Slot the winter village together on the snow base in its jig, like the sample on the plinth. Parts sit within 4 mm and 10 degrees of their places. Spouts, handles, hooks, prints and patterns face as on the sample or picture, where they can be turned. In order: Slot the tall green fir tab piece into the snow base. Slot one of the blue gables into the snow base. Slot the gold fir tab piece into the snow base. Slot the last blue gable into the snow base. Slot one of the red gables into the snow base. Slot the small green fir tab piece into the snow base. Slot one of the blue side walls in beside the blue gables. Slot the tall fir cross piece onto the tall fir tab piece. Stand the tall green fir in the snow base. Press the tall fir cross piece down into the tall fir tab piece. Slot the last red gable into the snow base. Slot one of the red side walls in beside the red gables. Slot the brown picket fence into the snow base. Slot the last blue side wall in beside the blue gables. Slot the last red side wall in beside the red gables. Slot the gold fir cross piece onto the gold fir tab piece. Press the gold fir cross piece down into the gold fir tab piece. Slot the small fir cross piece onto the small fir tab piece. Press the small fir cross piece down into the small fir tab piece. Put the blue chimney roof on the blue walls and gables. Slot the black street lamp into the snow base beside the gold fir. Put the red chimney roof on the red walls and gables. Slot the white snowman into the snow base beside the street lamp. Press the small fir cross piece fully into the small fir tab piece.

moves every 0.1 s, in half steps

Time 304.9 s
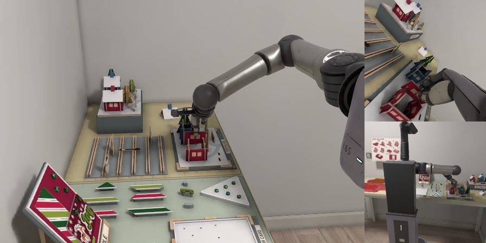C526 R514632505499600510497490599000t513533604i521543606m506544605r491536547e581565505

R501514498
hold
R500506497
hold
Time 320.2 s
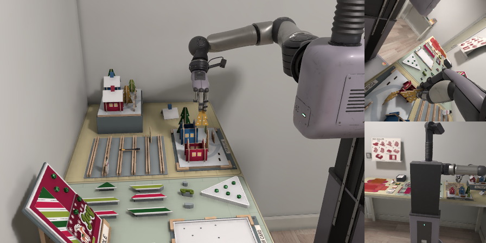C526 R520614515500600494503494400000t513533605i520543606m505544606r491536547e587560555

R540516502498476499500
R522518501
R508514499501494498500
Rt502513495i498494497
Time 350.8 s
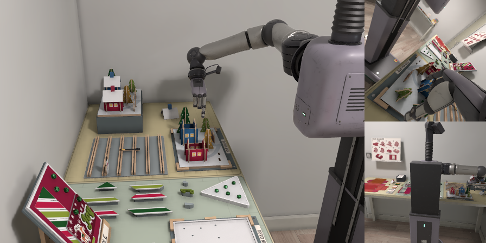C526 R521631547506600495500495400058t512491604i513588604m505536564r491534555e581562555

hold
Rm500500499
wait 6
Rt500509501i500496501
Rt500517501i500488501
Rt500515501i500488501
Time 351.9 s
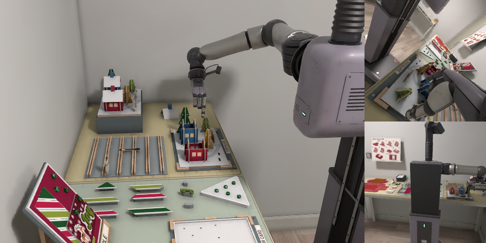C526 R521631547506600495500495400048t512498604i513583606m505537562r491534555e581562555

Rt500513500i500490499
Rt500513500i500490499
Rt500512500i500488500
Rt500504500i500488500
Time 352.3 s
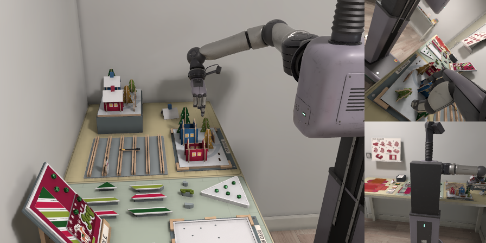C526 R521631547506600495500495400024t512515605i513568605m505537562r491534555e581562555

Rt500502500i500495500
Rt500502500i500496500
Rt501500500i499500500
Rt501509498i501489498m500500499
Rt500502500i500498500m499500500
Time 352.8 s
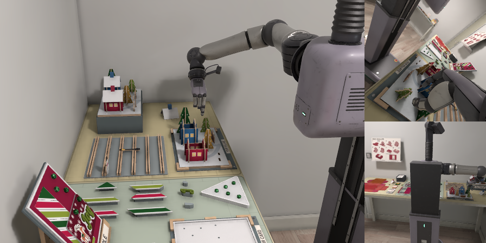C526 R521631547506600495500495400016t513519604i513559605m505537562r491534555e581562555

Rt500510498i501490498m500500499r500500499
Rt499498501i499504501m500500501r500500501
R499498502502502501500
R488496513502514501500t500495501
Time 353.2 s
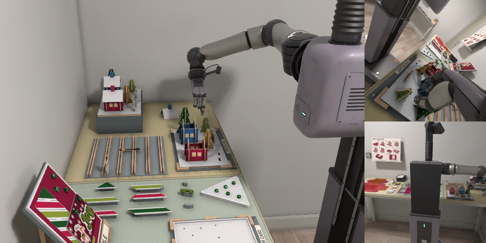C526 R521631547506600495500495400013t512522604i513558605m505536562r491533555e581562555

R477494528502528501500i500502500
R465494541502540501500
R459498550502548501500
R455500552503550502500
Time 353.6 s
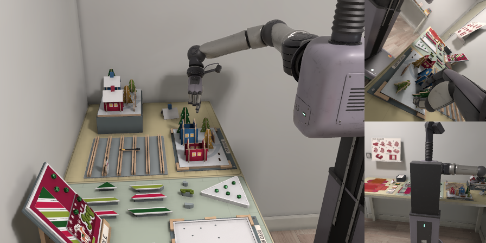C526 R516630552504600495483496402016t513519605i513560605m505537563r491534556e580563555

R455502552503552502500
R455504552503552502500
R455504552503554502500
R454504553503554502500
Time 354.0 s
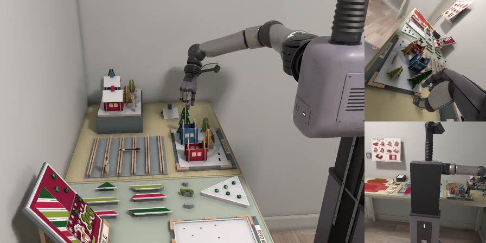C526 R509631561502600495456497410016t513519605i513560605m505537563r491534556e578563555

R454504553504554501500
R456504554504552501500
R454504553504552501500
R454504553504552501500
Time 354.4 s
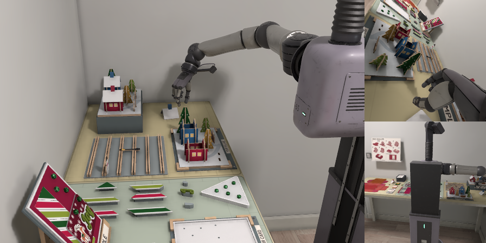C526 R502632569501600497432498426016t513519605i513560605m505537563r491534556e575564555

R455504552503552500500
R455504552503552500500
R455504552503552500500
R455506552504552501500
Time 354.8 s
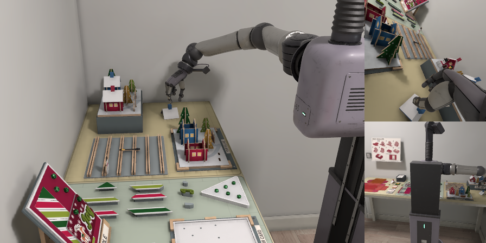C526 R495633578501600498415499448016t513519605i513560605m505537563r491534556e571565554

R458510548504550501500
R467518538504540501500
R477524525502528501500
R488520513
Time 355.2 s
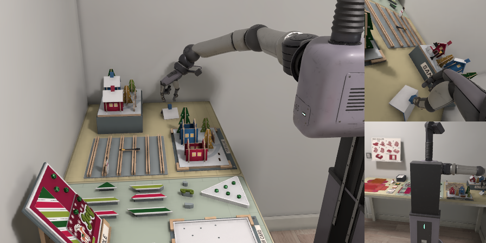C526 R489636585500600500405500469016t513519605i513560605m505537563r491534556e566566553

hold
hold
hold
hold
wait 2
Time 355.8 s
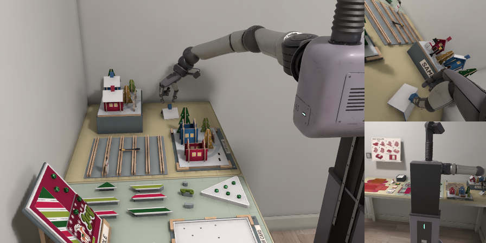C526 R489637586500600500404500472016t513519605i513560605m505537563r491534556e565567553

R504504505
R509512511503500500500
R509522511e488516496
R506528505e487520498
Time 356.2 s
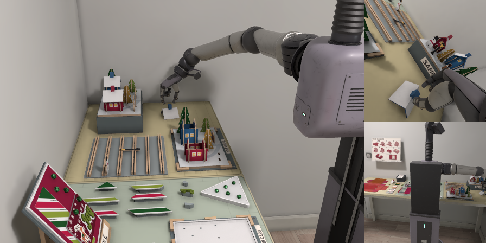C526 R489640587500600500404500472016t513519605i513560605m505537563r491534556e564568552

R504528501
R501520498
R501512498500500500500
hold
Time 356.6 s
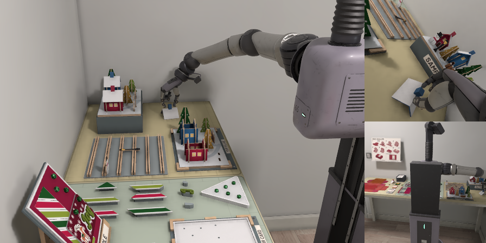C526 R490643588500600500404500472016t513519605i513560605m505537563r491534556e563570552

hold
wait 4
R502496497
hold
hold
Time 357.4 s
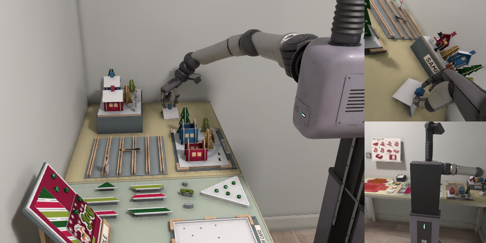C526 R490643588500600500404500472016t513519605i513560605m505537563r491534556e563570552

hold
hold
Rt500506500i500496500
hold
Ri500496500
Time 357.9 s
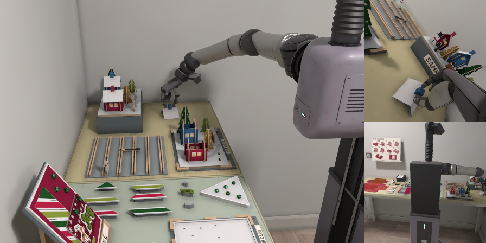C526 R490643588500600500404500472011t513523605i513557605m505537563r491534556e563570552

Rt500504500i500495500
Rt500504500
Rt500504500i500495500
Rt500505500i501495500
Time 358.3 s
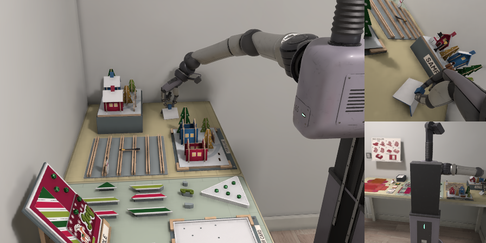C526 R490643588500600500404500472004t513528605i513552605m505537563r491534556e563570552

Rt500501500i500498500
Rt500504498i500496498m500500499r500500499
Rt501507497i501493497m500500497r500500497
hold
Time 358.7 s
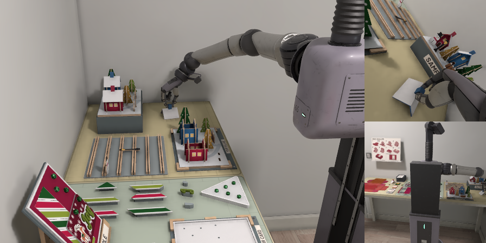C526 R490643588500600500404500472003t513528604i513551605m505537561r491534554e563570552

Rt500508498m500500497r500500497
Rm500500497r500500498
Rr500500498
Rt501507498m500500497r500500498
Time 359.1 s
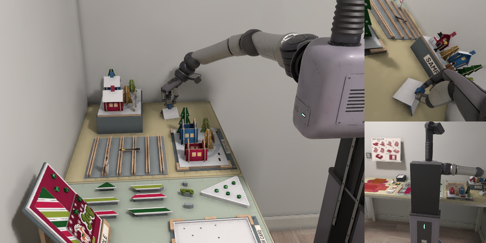C526 R490643588500600500404500472002t513529604i513551605m505537558r491534551e563570552

hold
Ri501493498m500500497r500501498
R500492497
R501480498
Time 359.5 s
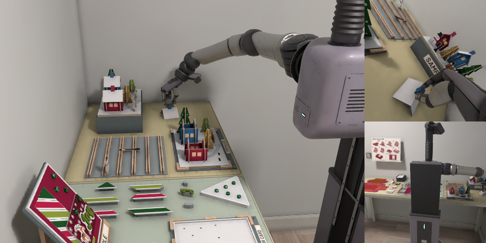C526 R490643588500600500404500472002t513529604i513551605m505537555r491535549e563570552

R501464498
R501448498r500501499
R501432498
R500416497
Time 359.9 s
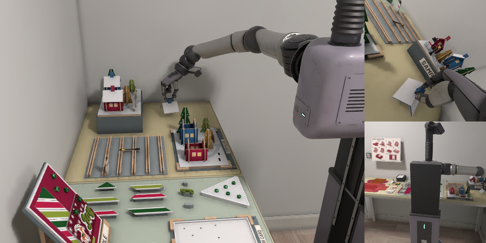C526 R490635588500600500404500472002t513529604i513551605m505537554r491535548e566568553

R500402497
R501392496
R502390497
R501392498
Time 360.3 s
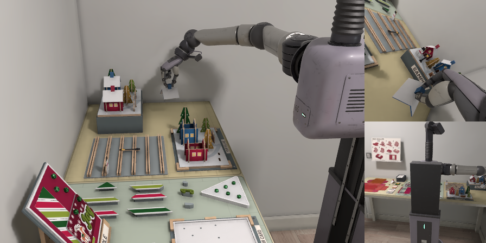C526 R490619587500600500404500472002t513529604i513551605m505537554r491536548e571564554

R501414498
R501444498
hold
hold
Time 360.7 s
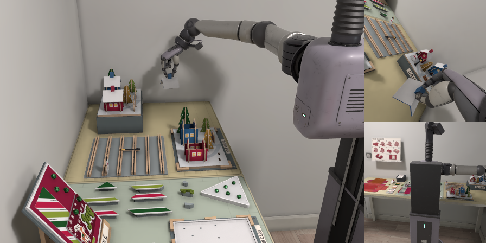C526 R490610587500600500404500472002t513529604i513551605m505537554r491536548e572563554

hold
hold
B500501500
B496507500
B490519500
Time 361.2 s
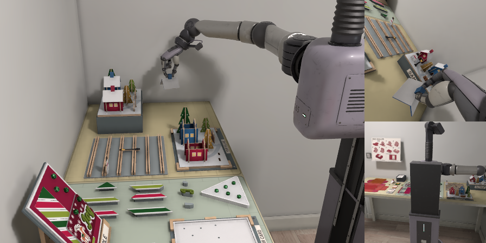C526 R490611586500600500404500472002t513529604i513551605m505537554r491536548e573563553

B484533500
B478545500
B474552500
B473554500
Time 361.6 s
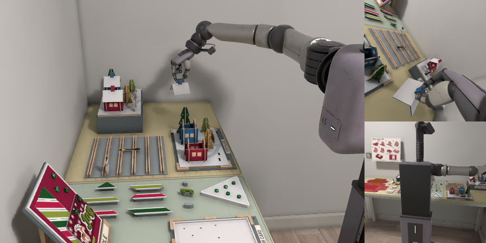C526 R502610567500600501404500472002t513529604i513551605m505537554r491536548e583563537

B474552500
B477546500
B482537500
B488525500
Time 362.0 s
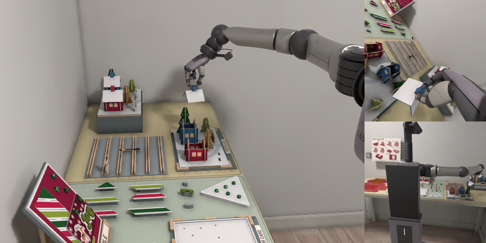C526 R514610550500600501404500472002t513529604i513551605m505537554r491536548e595563519

B494511500
hold
hold
hold
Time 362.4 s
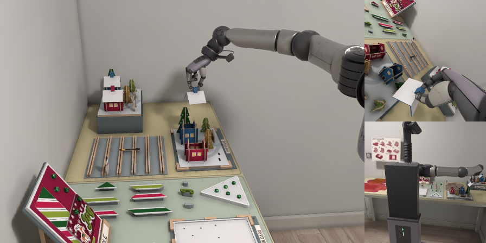C526 R514611550500600500404500472002t513529604i513551605m505537554r491536548e596563516

hold
hold
hold
hold
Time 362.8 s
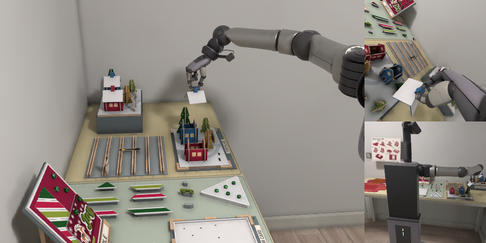C526 R514610549500600500404500472002t513529604i513551605m505537554r491536548e597563516

hold
hold
hold
R495498479500504500500
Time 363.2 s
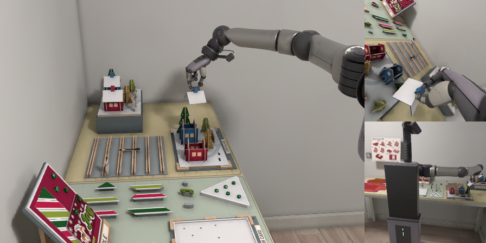C526 R514610549500600500404500472002t513529604i513551605m505537554r491536548e597563516

R489498457500510500500
R483498431500516500500
R480500412500520500500
R477512402500522500500
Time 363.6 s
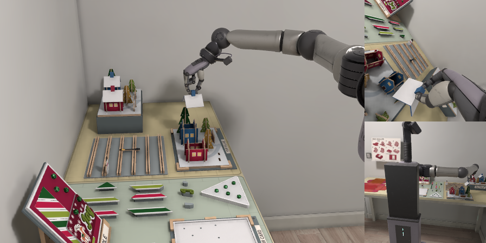C526 R512610539500600501402501480002t513529604i513551605m505537554r491536548e601563517

R476526406500520500500
R481542424499516502500
R487550446499512502500
R492548467
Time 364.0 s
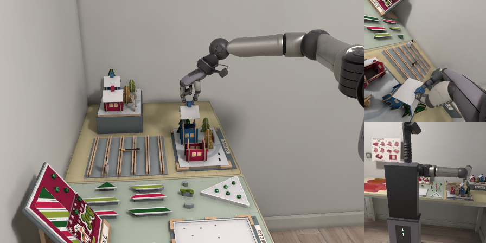C526 R509617528500600500401500489002t513529604i513551605m505537554r491536548e603563517

R497540480
R500526490
R501514496
Rt502507498
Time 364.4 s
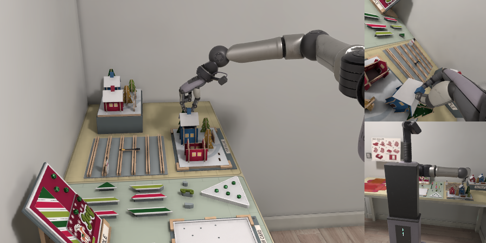C526 R508621527500600500401500490002t513529604i513551605m505537554r491536548e603563517

hold
hold
hold
hold
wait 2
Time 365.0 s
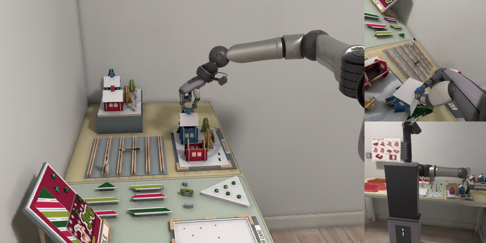C526 R508621527500600500401500489002t514529604i513551605m505537554r491536548e603563517

R501502498503496500500t501511496i502490497
R500508500503492500500t501514495i502487496m500501499
R500512500r500501499
R500512500i502486495
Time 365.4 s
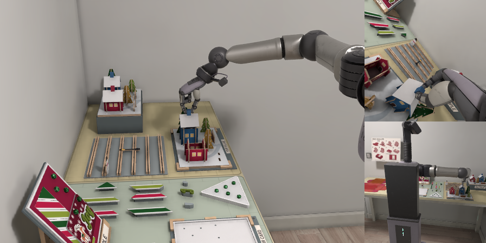C526 R508623527500600501401500486002t514530604i513551605m505538554r491536548e602563517

R501512498m500500499
R500514497
R500514497
R500516497
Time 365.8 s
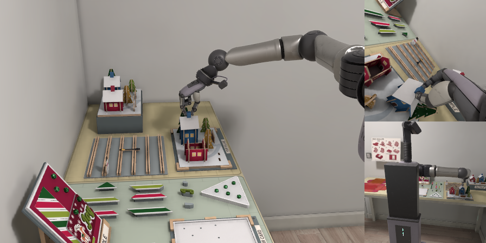C526 R508625527500600501401500486002t514530604i513551605m505538553r491537547e602564517

R500514497
R501514498
hold
hold
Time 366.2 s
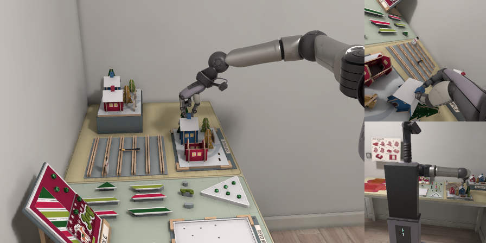C526 R508626527500600501401500486002t514530604i514551605m505538553r491537547e601564517

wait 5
R500502497t500507498i501493498
R500500497t500501500i500499500
Rt500498500i500501500
R501498498t500497500i500503500
R501486498t500497500i500504500
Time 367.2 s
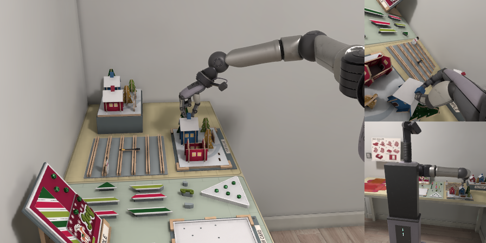C526 R508626527500600501401500486005t514527604i513552605m505538553r491537547e601564517

R500470497t500495500i500505500m500500502r500499502
R497446498m500500505r500499504
R490434493t499497500i499502500r500499504
R461446482t499498500m500500505r500499504
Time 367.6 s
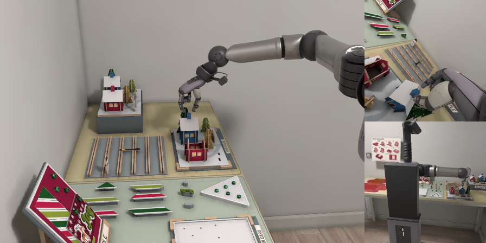C526 R508620527500600501401500486012t513523604i513557605m505537557r491535551e602563517

R429472471500502500500r500499504
R399502459500504500500r500499504
R384524453500506500500m500500502
R377536448
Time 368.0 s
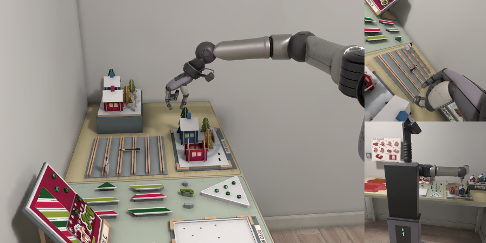C526 R495618522500600501401500487013t513522604i513558605m505537560r491534555e591564515

R379540449500504500500
R386538452500504500500m500500501e384526446
R396536457499504502500
R412534461499504502500m500500501
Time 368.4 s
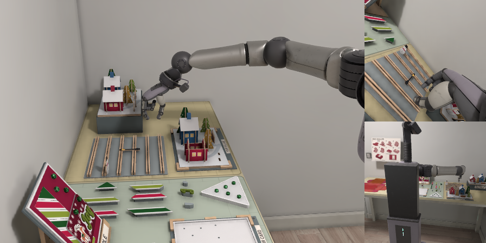C526 R477624515501600500401501490013t513522604i513558605m505537561r491534556e572568507

R427534467
R450534476
R471532486502502501500
R486522492
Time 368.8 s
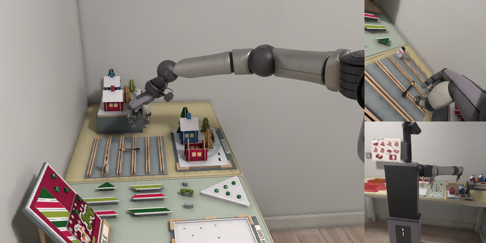C526 R467630511500600500400500491013t513522604i513557605m506537562r491534556e561571499

hold
hold
hold
hold
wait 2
